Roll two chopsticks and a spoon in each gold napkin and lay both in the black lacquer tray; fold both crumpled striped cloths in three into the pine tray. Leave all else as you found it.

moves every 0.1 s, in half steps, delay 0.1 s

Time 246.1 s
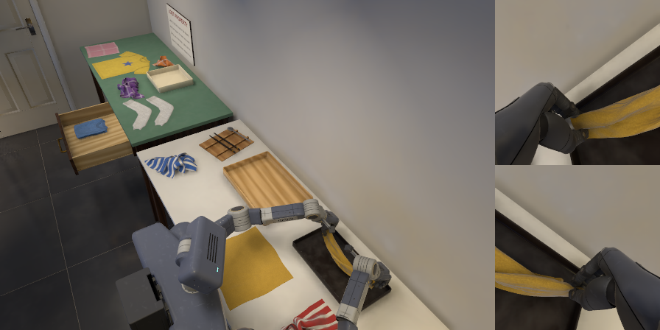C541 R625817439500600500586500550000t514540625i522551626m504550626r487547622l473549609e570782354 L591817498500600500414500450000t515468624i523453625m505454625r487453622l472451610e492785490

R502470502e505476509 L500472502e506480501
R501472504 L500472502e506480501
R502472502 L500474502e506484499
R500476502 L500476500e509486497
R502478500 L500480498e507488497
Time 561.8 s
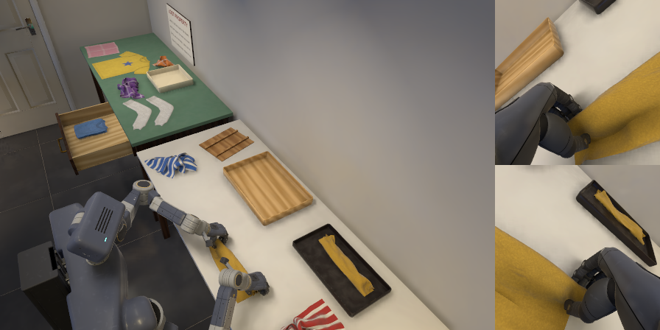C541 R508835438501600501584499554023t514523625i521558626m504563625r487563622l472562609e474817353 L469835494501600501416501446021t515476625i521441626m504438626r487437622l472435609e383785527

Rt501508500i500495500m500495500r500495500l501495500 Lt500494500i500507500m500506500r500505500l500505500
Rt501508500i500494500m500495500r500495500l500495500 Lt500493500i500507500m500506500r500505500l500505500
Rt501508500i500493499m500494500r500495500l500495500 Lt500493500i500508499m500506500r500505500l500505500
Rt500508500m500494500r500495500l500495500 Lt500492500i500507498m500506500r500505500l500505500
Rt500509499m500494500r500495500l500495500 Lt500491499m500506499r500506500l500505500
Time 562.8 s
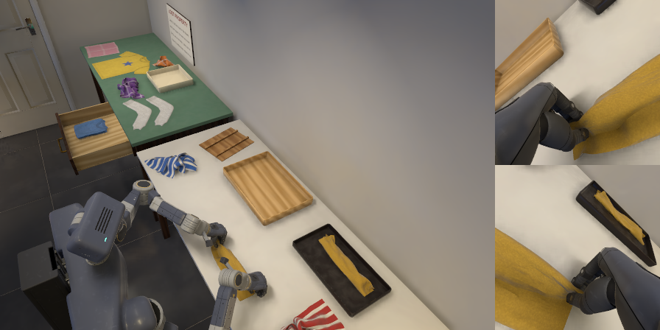C541 R508834438501600501584499554002t515533626i521548625m504551625r487548622l472549609e474817353 L469835494501600501416501446002t515468625i522451625m503450626r487453622l472451609e383785527

hold
Rt501517495
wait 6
Rt502523492i498491496m500495497 Lt502480493i498511495m501506497
Rt503527490i498489495m500494496 Lt502476491i498513494m501507496
R498502498 L500502500t502475491m501507497
R498500498i499488495 L500498500
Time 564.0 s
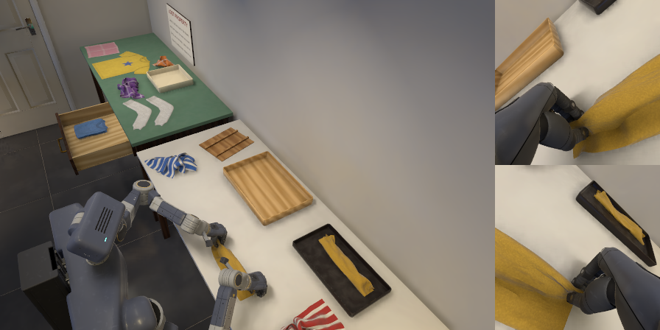C541 R508834438501600501584499554000t514534626i520548625m504550625r487547622l472549609e474817353 L469835494501600501416501446001t516467625i525451625m503450626r487453622l472451609e383785527

R500496498 L500494500i494511495
R500492500500500498500 L500492498500500498500e502490502
R498488500 L500488498
R496484499502500498500 L500484498502500498500
R498484500502500498500 L500482498502500498500i496513494
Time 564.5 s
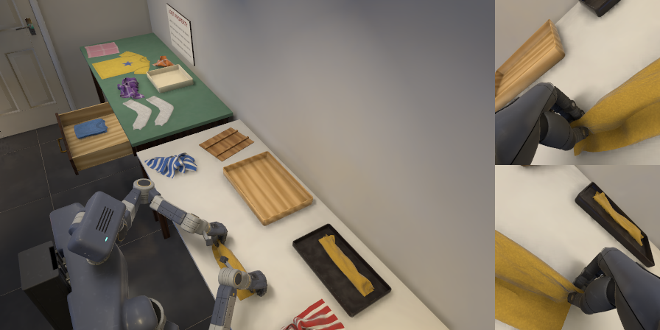C541 R508833438502600501585498553000t513534625i517548625m504550625r487547622l472549609e474817354 L470833494502600501416502445001t516466625i524451625m503450626r487453622l472451609e383783528

R498484500 L500482498503500496500
R498482500500500498500 L502482498m501508496
R500480502503500496500 L506480501i493511495
R502476502503502496500 L510476502500502498500
R504472503503502496500 L510474502503502496500
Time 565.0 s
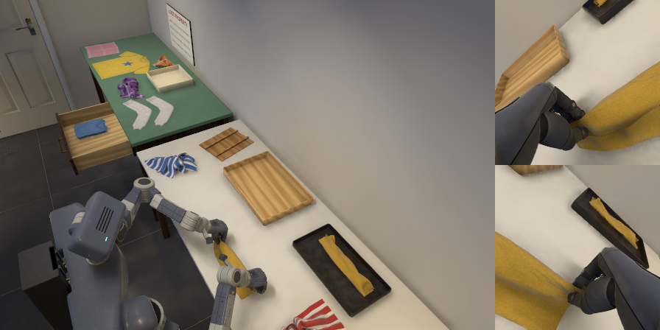C541 R508828439504600503585495553000t513534625i517548625m504550625r487547622l472549609e476816354 L471828494503600502416504446001t515465625i522450626m503449626r487453622l472451609e385781528

R504472503 L512472502503502496500i499515494
R504472503501502496500 L512472502503504496500
R506474503 L512474502
R504478503502500498500e516486503 L510478502501502496500e506484503
R502484500502500498500 L506484501
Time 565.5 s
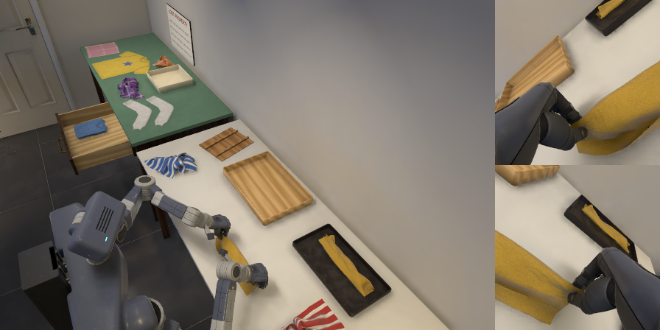C541 R510821440507600504585492552000t513534625i517548625m504550625r487547622l472549609e479813357 L475821495506600504415508448001t513466625i517450625m503449627r487453622l472451609e386779528

R502488500 L504488501
hold
hold
hold
hold
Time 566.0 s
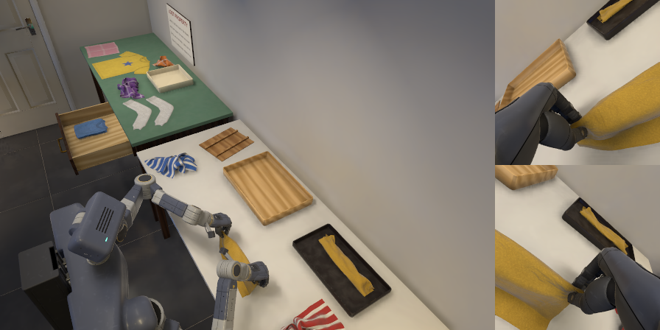C541 R511819440507600505585492552000t513534625i517548625m504550625r487547622l472549609e481811357 L476819496507600504415508448001t513465625i517450625m503449627r487453622l472451609e387777529

hold
R500494498t504526491i502488495 L500494500502502498500t504478492
R502490500500500498500t504525491 L504490501i503514495m501508496
R506482503 L510482504
R510476504502502498500m501494498 L513476504500500498500t502479493i500513495
R511470506502502498500t504524492i502489496 L515470507i495510496
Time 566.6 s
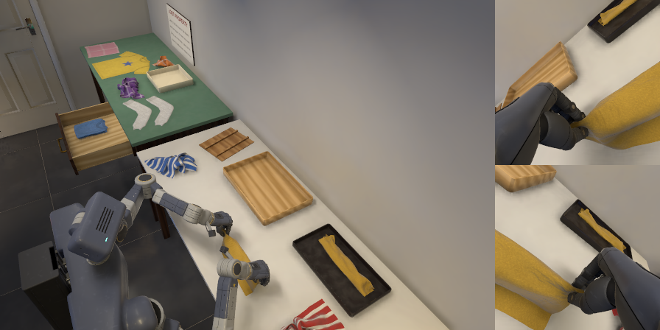C541 R512817441508600505585491552000t513534625i517548625m504550625r487547622l472549609e482810358 L477817496508600505415510449000t515466625i526453624m503450626r487453622l472451609e388776529

R513468506503502496500 L519466507503500496500
R517466507 L521466508503502496500
R519464507503500496500 L521466508503502496500
R519466509 L523466510e514480498
R516468511501502496500 L523468510500500498500e512478500
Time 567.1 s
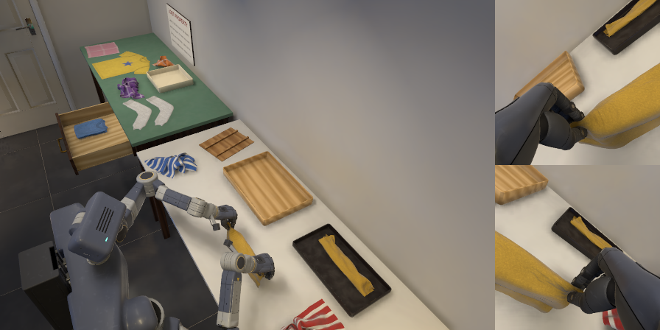C541 R517808443511599507585487550000t514534626i519549625m505551626r487547622l472549609e486805361 L483808499511599507414513450000t513465625i523452625m503450626r487453622l472451609e391772529

R517474509 L523474510
R517480509 L521480510500502498500
R518484511 L520482512
R518488511 L520486512
R521488510 L520490512
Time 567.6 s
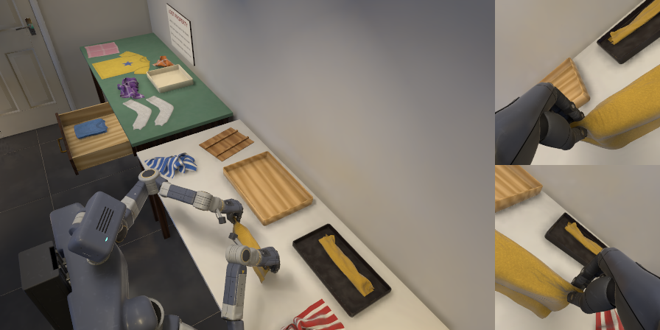C541 R522802447512599506586486550000t514534626i519549625m505551626r487547622l472549609e489800365 L490802502512599507414514451000t513465625i523452625m503450626r487453622l472451609e394768528

R522490512 L522490512
R524490514e511480508 L524490514
R524490514 L524490514
R522492512 L524492514
R522492514 L522492514
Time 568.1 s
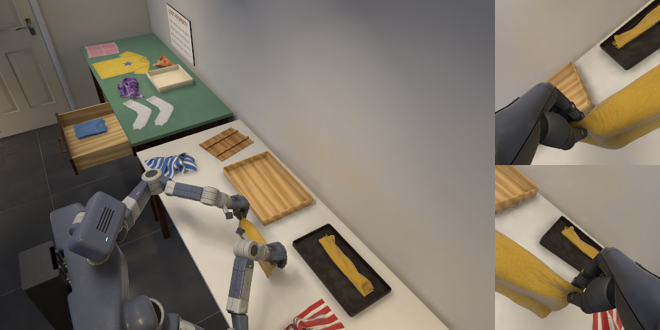C541 R529800450512599506586487550000t514534626i519549625m505551626r487547622l472549609e492795367 L497800506512599507414513451000t513465625i523452625m503450626r487453622l472451609e398767527

R522492512 L520492512e515490494
R520492512502500498500 L518492511
R517494509 L517494509
R513496506 L513496506
R509496506 L508496503
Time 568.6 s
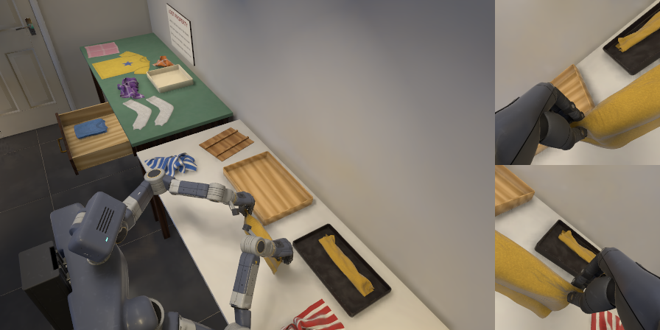C541 R535799454512599507586486550000t514534626i519549625m505551626r487547622l472549609e493793370 L502799509512599507414513451000t513465625i523452625m503450626r487453622l472451609e402766525

R504496503 L504496503
R500498500
hold
hold
hold
hold
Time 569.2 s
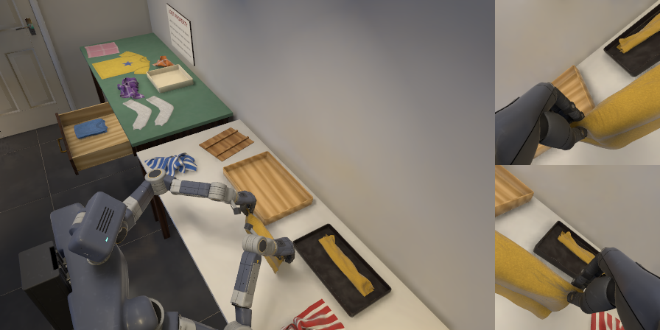C541 R536799454512599507586486550000t514534626i519549625m505551626r487547622l472549609e493792371 L503798510512599507414514451000t513465625i523452625m503450626r487453622l472451609e403765525

hold
hold
hold
hold
hold
B502498500
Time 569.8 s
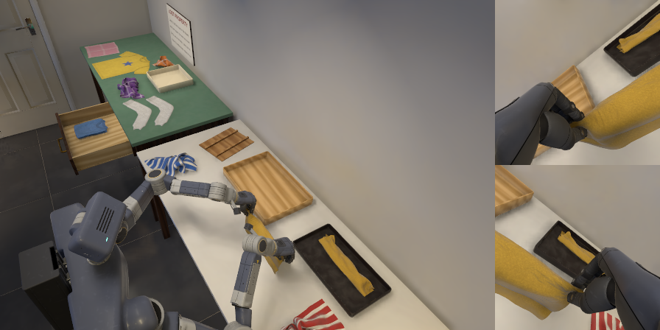C541 R536799454512599507586486550000t514534626i519549625m505551626r487547622l472549609e493792371 L503798510512599507414514451000t513465625i523452625m503450626r487453622l472451609e403765525

B508492500
R500498498 B516483500
R505502497500500502500 B525475500
B532468500
B537462499
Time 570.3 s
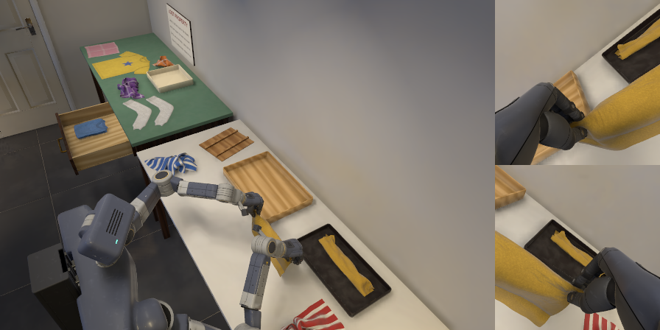C541 R547798452512599507586486550000t514534626i519549625m505551626r487547622l472549609e502792369 L514798507512599507414514451000t513465625i523452625m503450626r487453622l472451609e411766523

R500498498 B541458500
B544456500
B546454500
B546454499
B544455500
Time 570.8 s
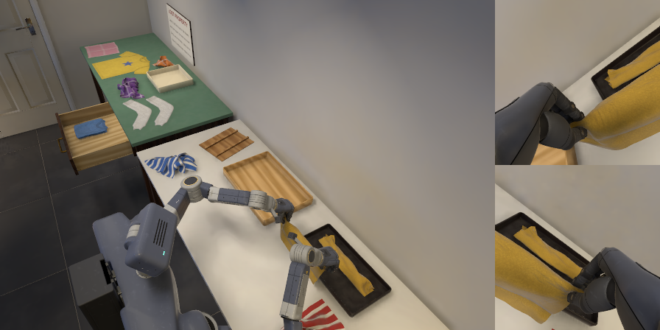C541 R579798443512599507586486550000t514534626i519549625m505551626r487547622l472549609e533792361 L547799499512599507414514451000t513465625i523452625m503450626r487453622l472451609e442766514

B541459500
B537463500
B531469499
B524476500
B516484500
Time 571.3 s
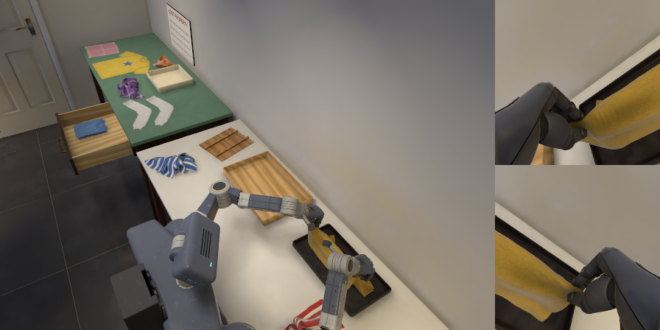C541 R608799435512599507586486549000t514534626i519549625m505551626r487547622l472549609e562792352 L575799490512599507414513451000t513465625i523452625m503450626r487453622l472451609e472765506

B508492500
hold
hold
hold
hold
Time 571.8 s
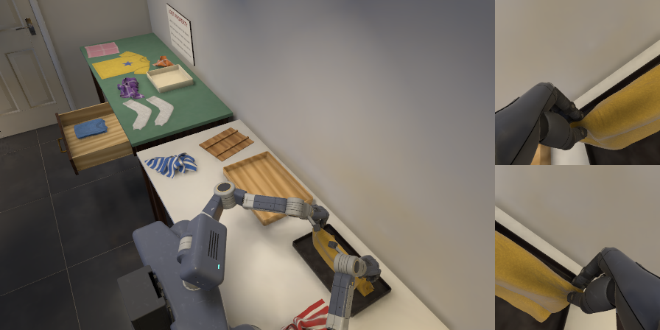C541 R610798434512599507586486549000t514534626i519549625m505551626r487547622l472549609e568792351 L578798490512599507414514451000t513465625i523452625m503450626r487453622l472451609e478765505

hold
hold
hold
hold
hold
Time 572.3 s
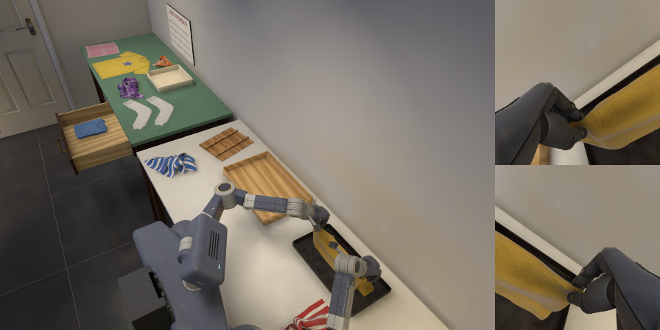C541 R611798434512599507586486549000t514534626i519549625m505551626r487547622l472549609e568792351 L579799490512599507414514451000t513465625i523452625m503450626r487453622l472451609e478766505

hold
hold
hold
hold
hold
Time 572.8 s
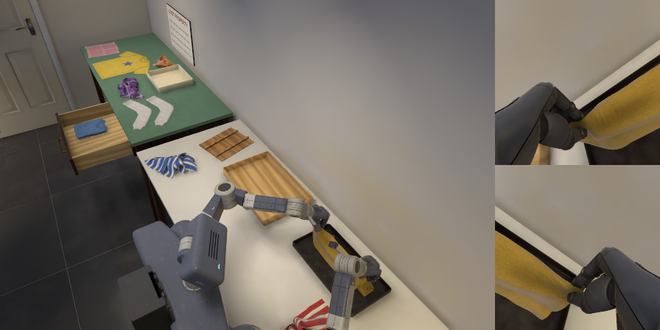C541 R611798434512599507586486549000t514534626i519549625m505551626r487547622l472549609e568792351 L579798490512599507414514451000t513465625i523452625m503450626r487453622l472451609e478765505

hold
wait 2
R502498500 L502500500
R506500503 L506500503
R511502508500500498500 L511502506500500498500
R516502511 L517502509
